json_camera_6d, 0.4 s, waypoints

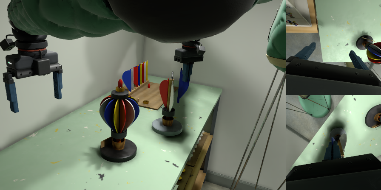R 176 -67 1021, -6 93 36, -86 14 -49, 3. L -270 13 645, -5 93 35, 61 -25 75, 110. Base. Camera 547, 6 -93 -35
{"right": {"position": [0.176, -0.067, 1.021], "rotation": [0.503, 0.338, -0.795, -0.862, 0.136, -0.488], "gripper": 0.003}, "left": {"position": [-0.270, 0.013, 0.645], "rotation": [-0.794, -0.254, 0.552, 0.606, -0.253, 0.754], "gripper": 0.110}, "base": [0.000, 0.000, 0.000]}

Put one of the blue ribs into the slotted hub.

{"right": {"position": [0.167, -0.037, 1.015], "rotation": [0.574, 0.320, -0.754, -0.817, 0.164, -0.553], "gripper": 0.000}, "left": {"position": [-0.269, 0.012, 0.646], "rotation": [-0.794, -0.256, 0.551, 0.605, -0.251, 0.755], "gripper": 0.110}, "base": [0.000, 0.000, 0.000]}
